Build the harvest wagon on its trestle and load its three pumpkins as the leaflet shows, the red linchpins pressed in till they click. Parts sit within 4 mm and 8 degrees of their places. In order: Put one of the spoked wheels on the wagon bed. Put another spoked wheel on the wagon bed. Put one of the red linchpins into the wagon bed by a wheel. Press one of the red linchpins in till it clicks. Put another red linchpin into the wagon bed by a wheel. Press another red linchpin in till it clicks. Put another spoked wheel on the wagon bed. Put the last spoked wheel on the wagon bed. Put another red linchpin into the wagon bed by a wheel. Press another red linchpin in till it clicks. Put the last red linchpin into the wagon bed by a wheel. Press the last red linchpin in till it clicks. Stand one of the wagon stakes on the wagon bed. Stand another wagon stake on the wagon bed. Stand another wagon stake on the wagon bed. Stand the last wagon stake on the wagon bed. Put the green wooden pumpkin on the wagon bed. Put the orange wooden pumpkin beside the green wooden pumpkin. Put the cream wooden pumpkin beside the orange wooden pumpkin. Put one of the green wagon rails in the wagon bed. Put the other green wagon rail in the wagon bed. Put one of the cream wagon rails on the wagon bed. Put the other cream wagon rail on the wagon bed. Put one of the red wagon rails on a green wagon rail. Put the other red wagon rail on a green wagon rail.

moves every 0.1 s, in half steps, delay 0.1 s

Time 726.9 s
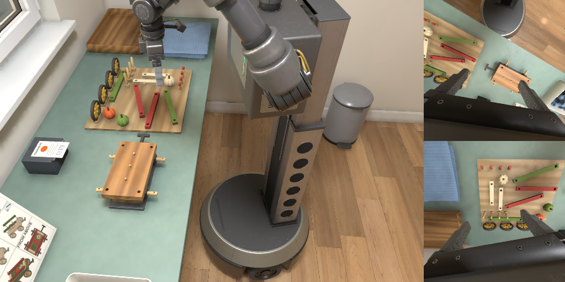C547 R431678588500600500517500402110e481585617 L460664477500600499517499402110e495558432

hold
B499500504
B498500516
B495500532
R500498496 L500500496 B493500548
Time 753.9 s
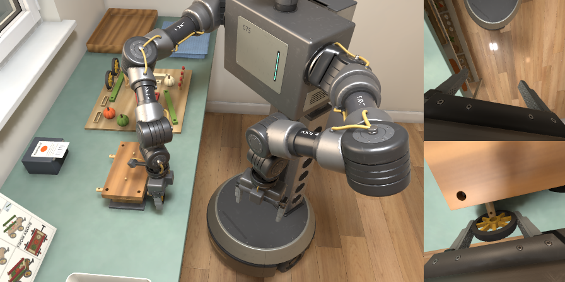C547 R461743414500600500507500600083e449643466 L536710381500600500586500450110e572610342

R486500502
hold
hold
R500500500
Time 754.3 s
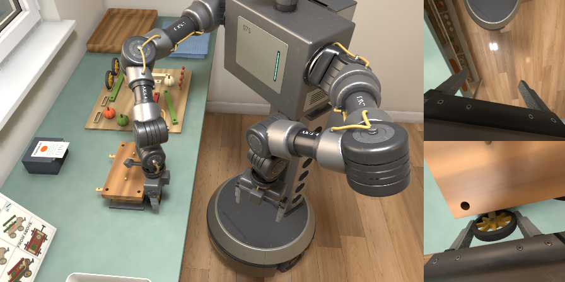C547 R458743415500600500507500600083e449643467 L535710381500600500586500450110e572610342

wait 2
R486500502
R474500501
R466498503
R470498503
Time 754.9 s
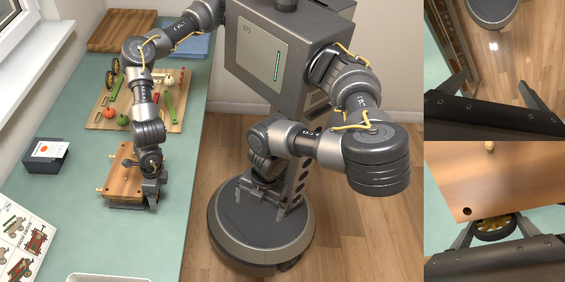C547 R456743415500600500507500600083e448643468 L536710381500600500586500450110e572610342

R480500501
hold
hold
hold
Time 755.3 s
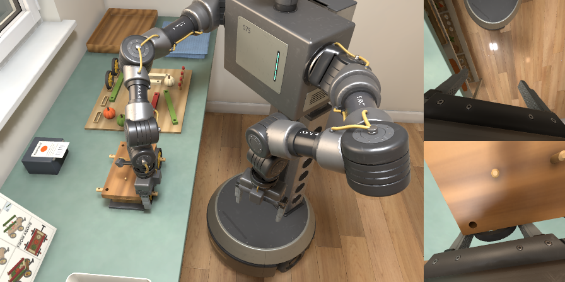C547 R452743415500600500508500600083e447643468 L535710381500600500586500450110e572610342

R500500500502500500513
hold
hold
hold
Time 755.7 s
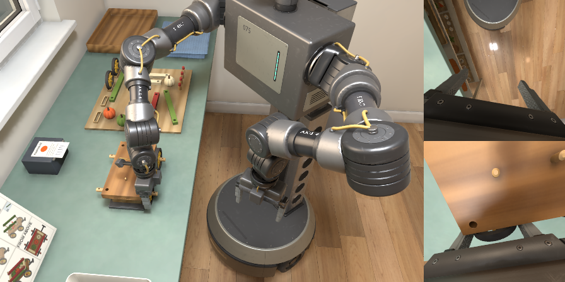C547 R452743415500600501508499600088e448643468 L536710381500600500586500450110e572610342

hold
hold
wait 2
R500478500
R500458500
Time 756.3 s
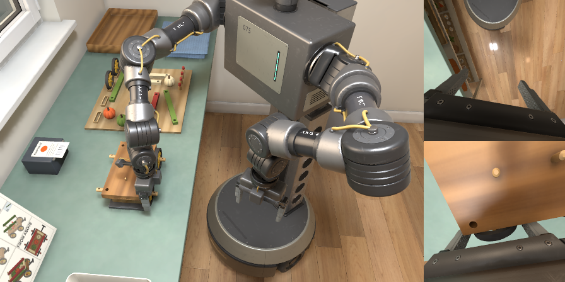C547 R452743415500600501507499600096e448643468 L536710381500600500586500450110e572610342

R500444500
R500440506
R495434520500498498500
R489434538500494498500
